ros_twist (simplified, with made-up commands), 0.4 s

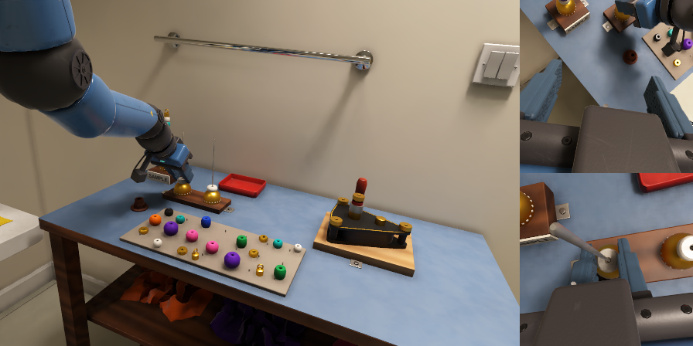R 594 -60 64, 64 3 -76, 5 -100 0, 26. L 464 120 239, 45 -45 -77, -70 -71 0, 94. Camera -67 -547 399, 86 35 -36, 41 -91 10

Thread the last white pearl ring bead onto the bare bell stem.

right_twist: {linear: {x: 0.001, y: 0.000, z: -0.002}, angular: {x: 0.00, y: 0.00, z: 0.00}}
right_gripper: {position: 0.037}
left_twist: {linear: {x: 0.000, y: 0.000, z: 0.000}, angular: {x: 0.00, y: 0.00, z: 0.00}}
left_gripper: {position: 0.094}
